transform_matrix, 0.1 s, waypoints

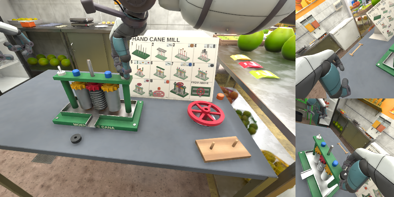R 682 146 214, 0 0 -100, 86 52 0, 39, tips 23 28 153, 33 87 155, 9 88 154. L 742 615 215, 0 0 -100, -97 26 0, 17, tips 25 -32 134, 25 -84 136, 9 -54 93. Base. Head 8 36. Camera 278 11 396, 80 11 -59, 13 -99 0
right matrix: -0.517 0.856 0.004 0.682 0.856 0.517 0.000 0.146 -0.002 0.003 -1.000 0.214; gripper: 0.039; thumb: 0.023 0.028 0.153; index: 0.033 0.087 0.155; middle: 0.009 0.088 0.154
left matrix: -0.259 -0.966 0.002 0.742 -0.966 0.259 0.004 0.615 -0.004 -0.001 -1.000 0.215; gripper: 0.017; thumb: 0.025 -0.032 0.134; index: 0.025 -0.084 0.136; middle: 0.009 -0.054 0.093
base: 0.000 0.000 0.000
head: 0.131 0.628

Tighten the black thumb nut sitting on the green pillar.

right matrix: -0.517 0.856 0.004 0.681 0.856 0.517 0.000 0.147 -0.002 0.003 -1.000 0.215; thumb: 0.022 0.028 0.153
left matrix: -0.259 -0.966 0.002 0.742 -0.966 0.259 0.003 0.615 -0.004 -0.002 -1.000 0.215; index: 0.026 -0.085 0.136; middle: 0.009 -0.054 0.092
base: 0.000 0.000 0.001
head: 0.134 0.628
